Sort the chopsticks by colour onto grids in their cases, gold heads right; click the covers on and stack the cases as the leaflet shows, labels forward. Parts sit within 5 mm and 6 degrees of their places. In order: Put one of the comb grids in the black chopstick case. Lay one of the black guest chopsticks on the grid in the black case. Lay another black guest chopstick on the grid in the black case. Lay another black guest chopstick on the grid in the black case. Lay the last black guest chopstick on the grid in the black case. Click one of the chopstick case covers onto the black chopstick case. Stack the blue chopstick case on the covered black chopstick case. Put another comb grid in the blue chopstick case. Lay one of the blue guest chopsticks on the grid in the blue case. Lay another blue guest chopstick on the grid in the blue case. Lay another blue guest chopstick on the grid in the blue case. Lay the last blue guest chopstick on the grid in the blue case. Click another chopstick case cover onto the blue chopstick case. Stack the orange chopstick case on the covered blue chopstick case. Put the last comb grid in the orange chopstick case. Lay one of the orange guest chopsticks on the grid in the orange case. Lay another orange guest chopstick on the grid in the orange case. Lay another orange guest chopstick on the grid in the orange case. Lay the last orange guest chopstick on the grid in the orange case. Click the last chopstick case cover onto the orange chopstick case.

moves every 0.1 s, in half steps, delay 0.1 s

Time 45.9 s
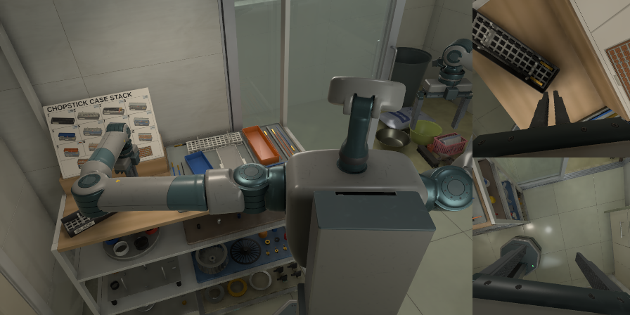C538 R662670496500600500600500491128e716617432 L389724502499600500529500596013e393651419

L647498610500614500500
Re500500502 L646502608500610500500e528496629
L632514599502600498500
L612526583502584498500
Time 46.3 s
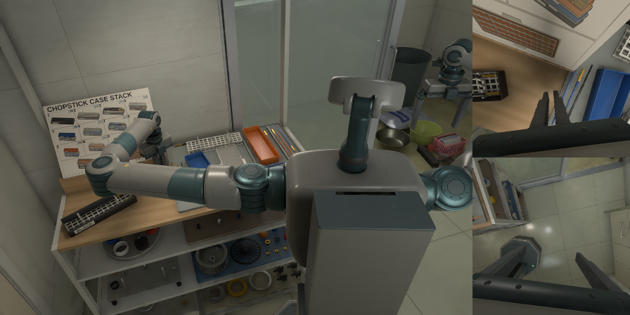C538 R662670496500600500600500491128e716617432 L413724521499600500581501558013e397651440

L576530556500560498500
L545528534500536500500
L523518514
L510508505502506500500
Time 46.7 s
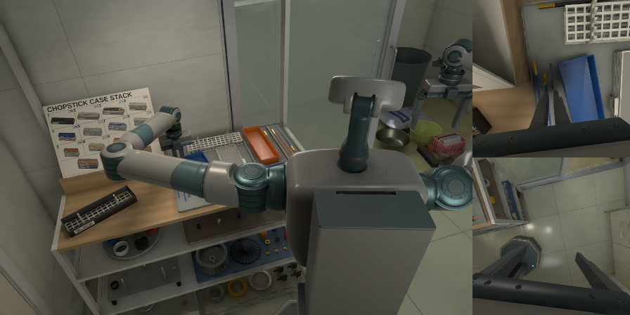C538 R663670497500600500600500491128e716617432 L425729531500600500596500528013e400652450

hold
hold
hold
hold
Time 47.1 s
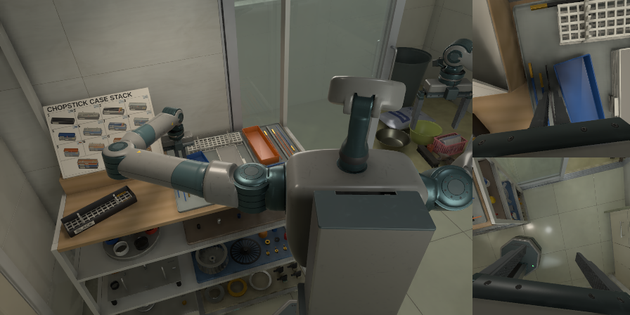C538 R662670496500600500600500491128e716617432 L426730531500600500596500527013e400652450

hold
L500498496
L498498496
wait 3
L500502498
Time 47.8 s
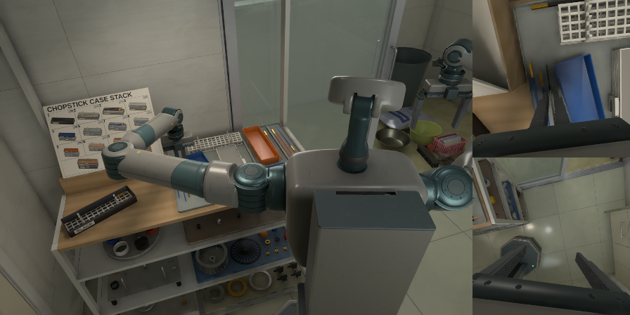C538 R662670496500600500600500491128e716617432 L426730531500600500596500527013e400652450

L502508498
L502518498500502500500
L502526498
L500526498
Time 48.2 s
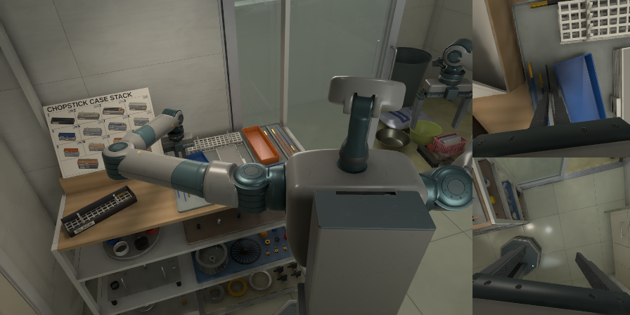C538 R662670496500600500600500491128e716617432 L426732531500600500596500526013e400652450

L500520498
hold
hold
hold
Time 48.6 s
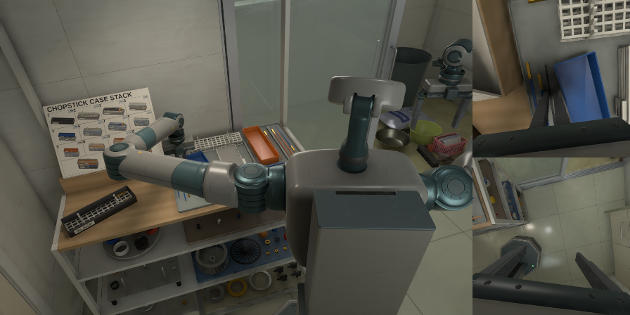C538 R662670496500600500600500491128e716617432 L426735531500600500597500526013e401653451

hold
L500498498500500500487
hold
hold
hold
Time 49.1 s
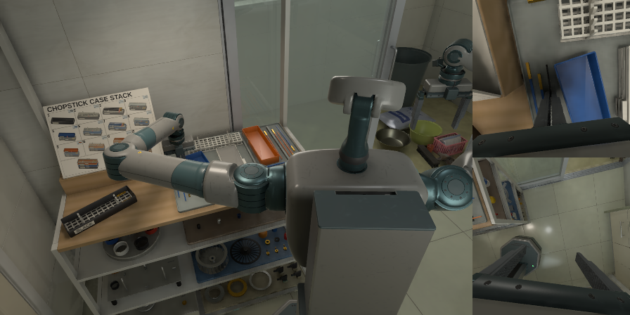C538 R662670496500600500600500491128e716617432 L426735531500600500597500526004e401653451

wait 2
L502488496
L503476492500498500500
L504450478500490500500
L504430454500480500500
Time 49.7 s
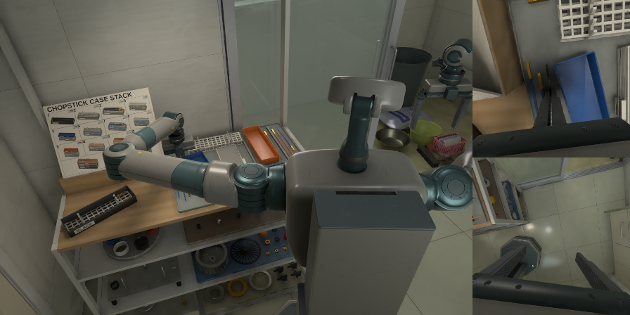C538 R662670496500600500600500491128e716617432 L426733531500600500596500527004e400652449

L503430418500462500500
L498444381500448498500
L490466357498436498500
L477484342498428498500
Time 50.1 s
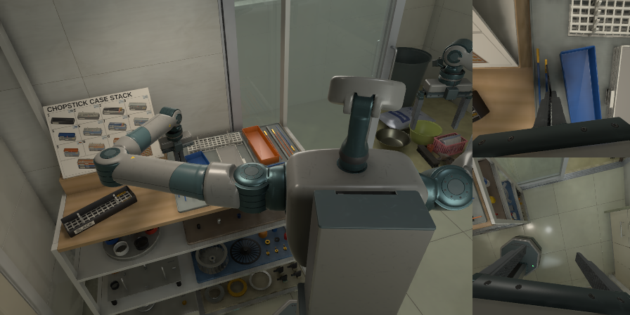C538 R662670496500600500600500491128e716617432 L426723517500600501588500547004e395651433

Re498498504 L457494340498424500500e479508344
L434498348498422500500e489514341
L409500366498422498500
L383500388498422498500
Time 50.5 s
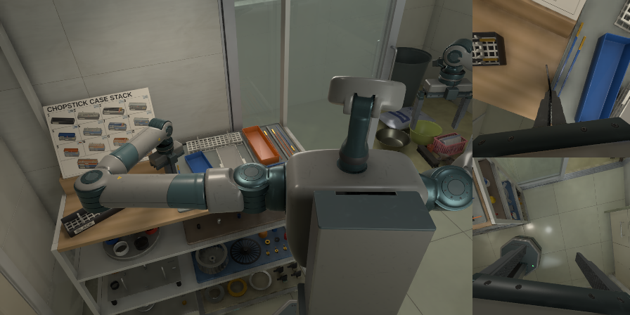C538 R662670496500600500600500491128e716617432 L418722492499600501560499580004e393652407

L361500414498424500500
L346500439498424500500e508502430
Re500504502 L339500461498424502500e505504462
L333498476500422502500e501502492
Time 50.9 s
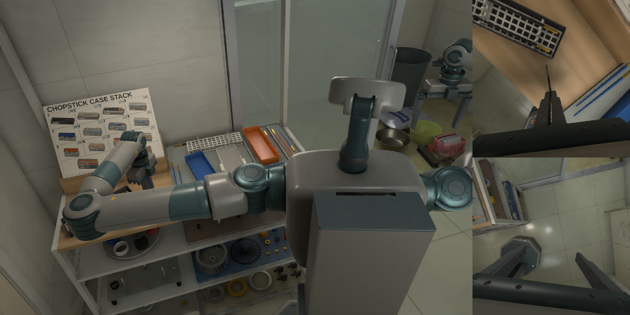C538 R662670496500600500600500491128e716618432 L396722478501600500520500598004e394653392

Re500494500 L331496486500422504500e497500512
L330498492500424504500e495498532
L332498494500424504500e494496546
L336500493500426504500e493496560
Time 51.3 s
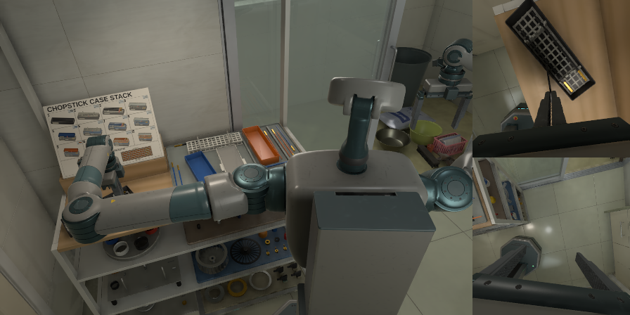C538 R662670496500600500600500491128e716617432 L368722476501600500476500597004e394653396

L352504490500432504500e495498560
L377508488500444504500
L413512489500460504500
L447512492500476504500
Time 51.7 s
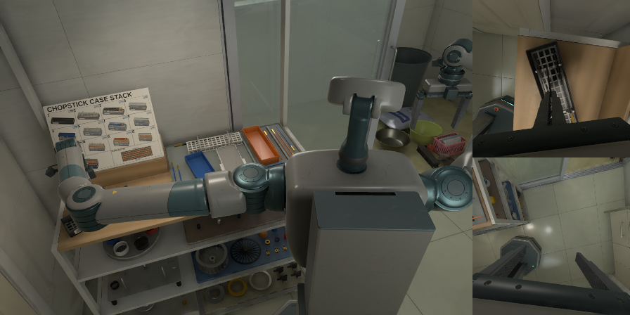C538 R662670496500600500600500491128e716617432 L343724473501600500440501580004e393653405

L474508496
hold
hold
hold
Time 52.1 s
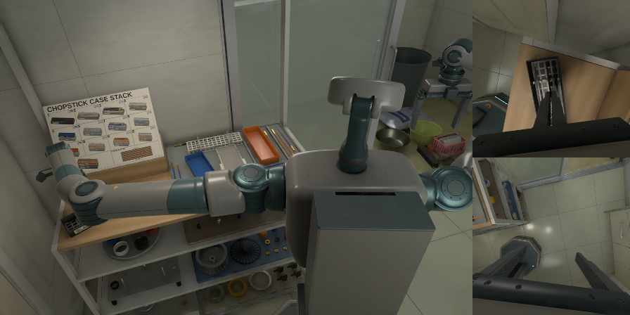C538 R662670496500600500600500491128e716617432 L339725473500600500436500577004e393653407

hold
hold
hold
L504498500
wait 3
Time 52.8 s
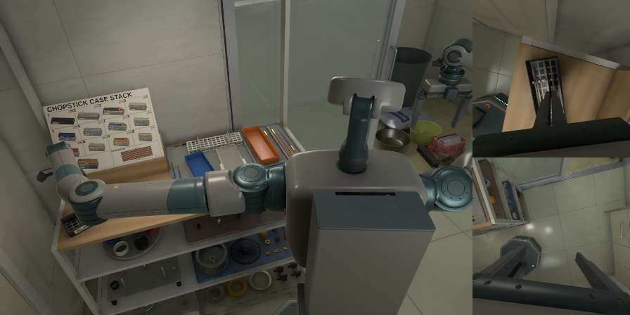C538 R662670496500600500600500491128e716617432 L340725473500600500436500577004e393653407

L502500498500498500500
L502508496
L502520496
L502528496
L500528498
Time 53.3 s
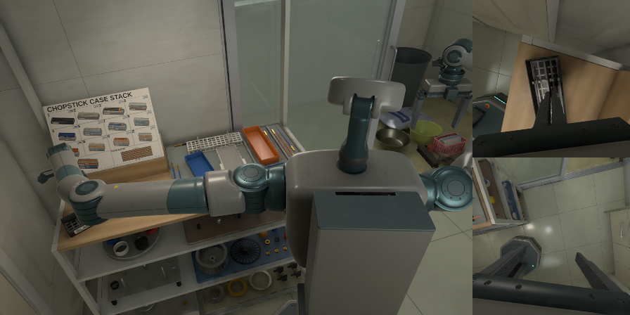C538 R662670496500600500600500491128e716617432 L340728473500600499436500577004e393653407

L500520498502500500510
L500510498
hold
L502498498
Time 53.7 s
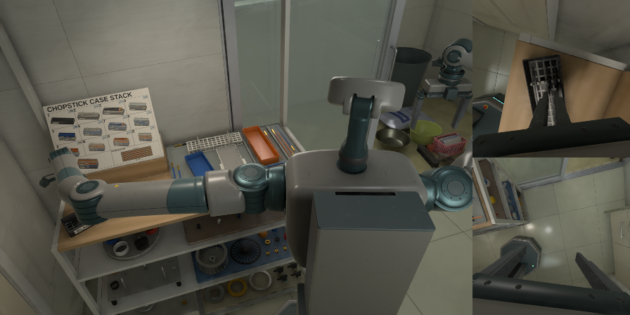C538 R662670496500600500600500491128e716617432 L339731473500600500436500577014e393653407

hold
hold
L506488498500504500500
L512474497500512500500
L532452497500534500500
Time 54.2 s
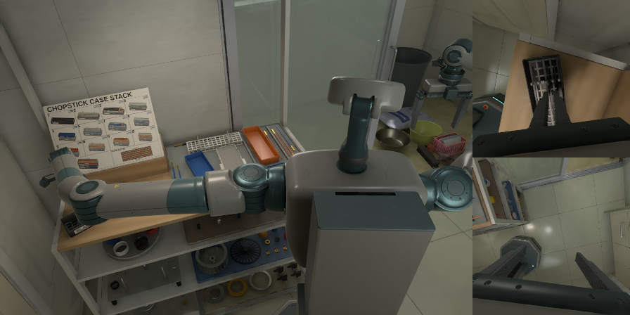C538 R662670496500600500600500491128e716617432 L340730473500600500437500578014e393653407

L553436494500558500500e503504460
L575440492500584500500
L591456493500602500500
L603476494500614500500
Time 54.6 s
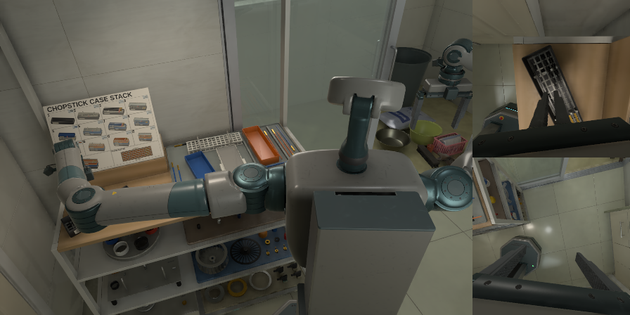C538 R662670496500600500600500491128e716617432 L351721473499600500474500597014e393653399

L609488497500620500500e506504456
L610494499500622498500e505508466
L610498503500622498500
L610498507498622498500
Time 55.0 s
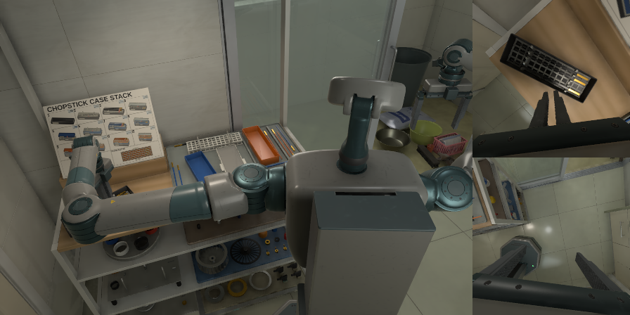C538 R662670496500600500600500491128e716617432 L368720473499600501542500591014e394653391

L609500511498622498500e500496494
L609498515498624498500e500498504
L609498519500624498500e499504510
L608498525500622498500e496502522
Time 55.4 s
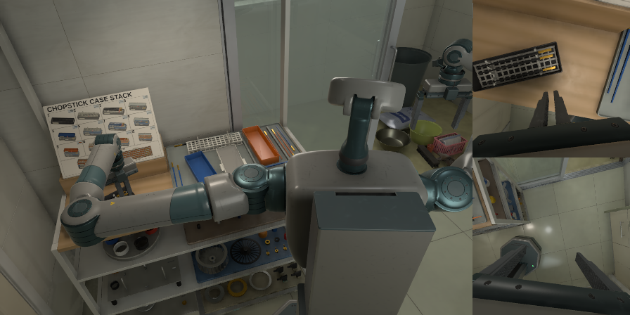C538 R662670496500600500600500491128e716617432 L386720476499600500591501542014e395653391

L606498531500622498500e495500536
L601500538498622498500e492496548
L599498544498622498540e493496560
L594498554500622498540e494496572
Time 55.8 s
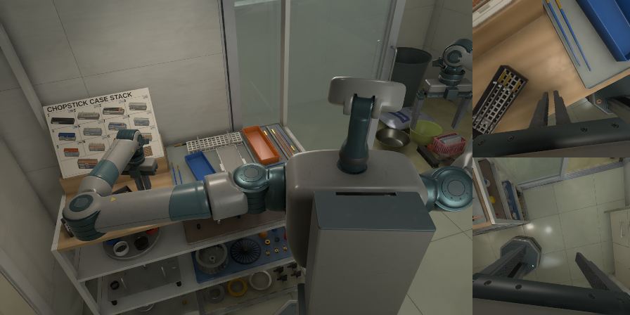C538 R662670496500600500600500491128e716617432 L403720482499600500596501473019e393653397

L587498561500620498540
L579498569500618498528
L572500574500612498500
L563498583500594498500
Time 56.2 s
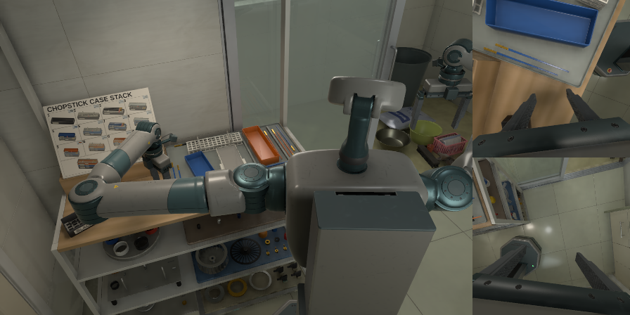C538 R662670496500600500600500491128e716617432 L416720493500600500557500418078e393651411

L555498591500570500500
L544498596500544500500
L536498599
L528498601
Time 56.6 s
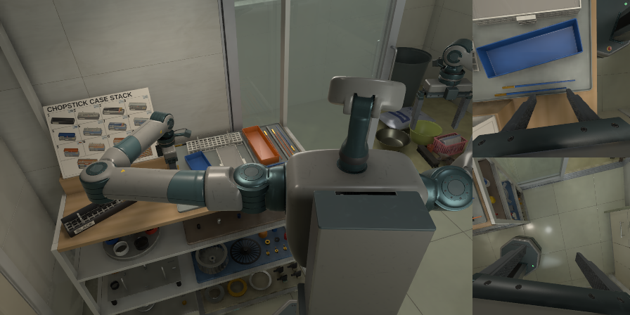C538 R662670496500600500600500491128e716617432 L424720509500600499528499404078e394651430

L520498604
Re500502502 L512498603e530494599
L503498605502500500500e534490597
L497496606
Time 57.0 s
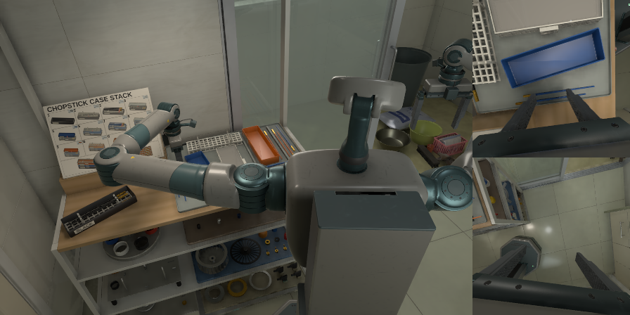C538 R662670496500600500600500491128e716617432 L426720527501600499528499404078e399650446

L493496606
L487496605
L483498603
L480498603
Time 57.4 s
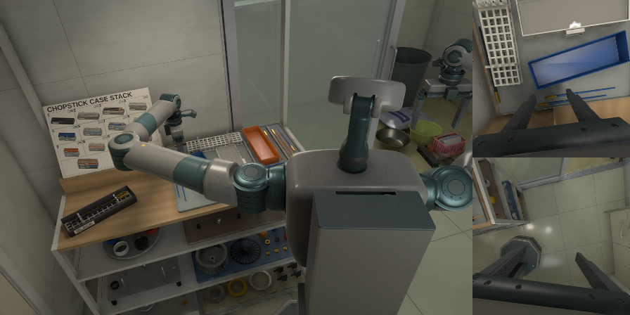C538 R662670496500600500600500491128e716617432 L424720544501600499527499404078e406649462

L478498603
L476506602
L474516598
L473536588
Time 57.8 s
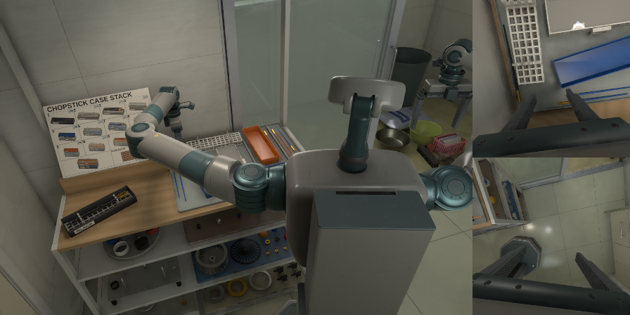C538 R662670496500600500600500491128e716617432 L420721562501600499528499404078e416650477

L476550572
L482550549
L488536529
L491520513
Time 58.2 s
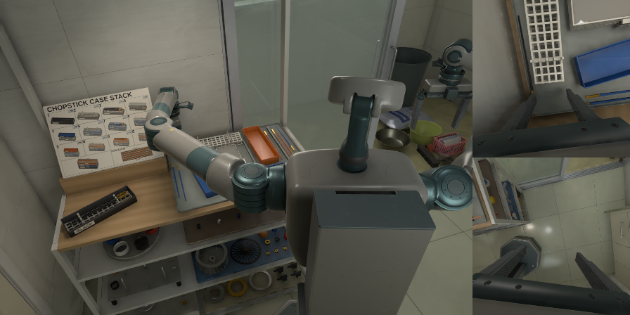C538 R663670497500600500600500491128e716617432 L417729572501600499528499404078e426654488

hold
hold
hold
hold
hold
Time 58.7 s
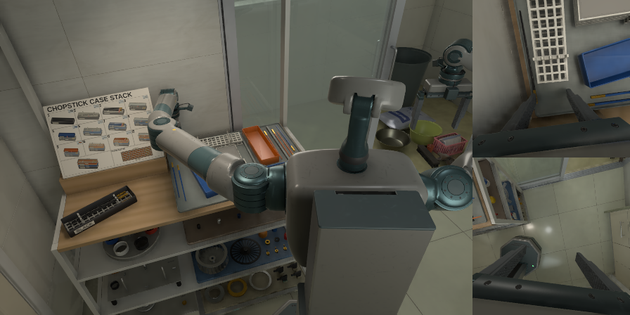C538 R663670496500600500600500491128e716617432 L416730573500600500528500404078e426655488

hold
L500498496
hold
L500498496
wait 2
L500500498
L500504498500502500500
L500514498
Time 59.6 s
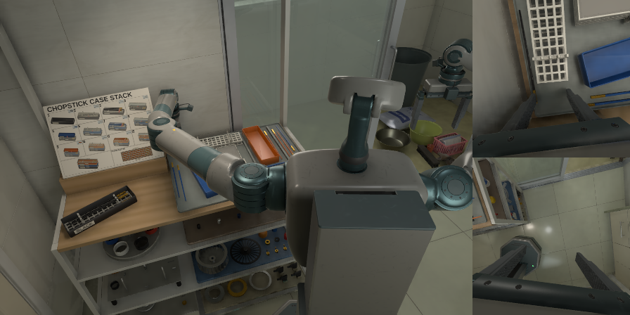C538 R662670496500600500600500491128e716617432 L416730573500600500527500404078e426655488

L502520498
L502520496
L502514496
L502506496
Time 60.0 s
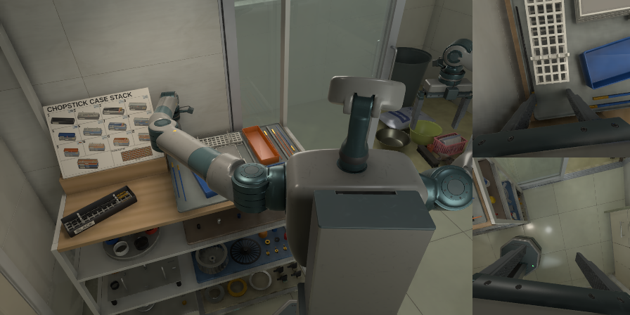C538 R662670496500600500600500491128e716617432 L416734573500600499527499404078e427656488

L503500492502498500500
L507500485500494500500
L510500477500492500500
L510500473500490500500
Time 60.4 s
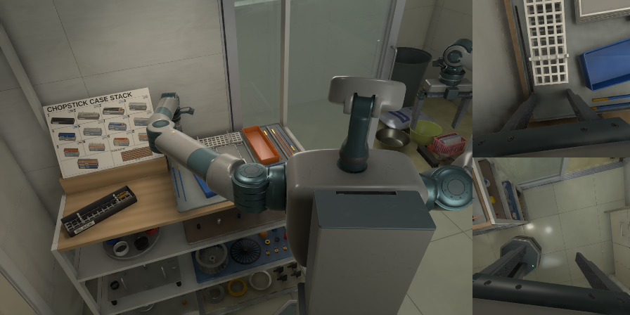C538 R663670496500600500600500491128e716617432 L417734571500600500529500404078e424656486

L512500473498490500500
hold
L505500488498496498500
hold
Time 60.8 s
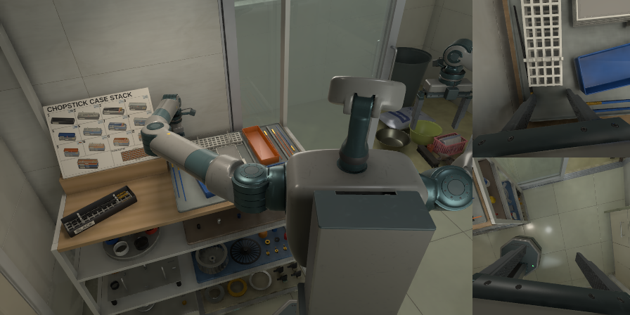C538 R663670496500600500600500491128e716617432 L419734568500600500533500406078e421656483

hold
hold
L500490496
L500482498500500500460
L493472509504500502460
